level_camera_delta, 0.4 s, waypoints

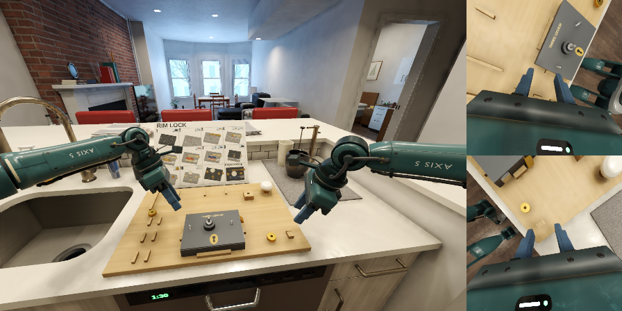R 182 333 357, -28 94 19, 30 -11 95, 41. L -170 332 396, 43 90 -6, 34 -22 -91, 42. Base. Camera 1357, 0 41 91, 100 0 0

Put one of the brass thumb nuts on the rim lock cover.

L452504513492448522500
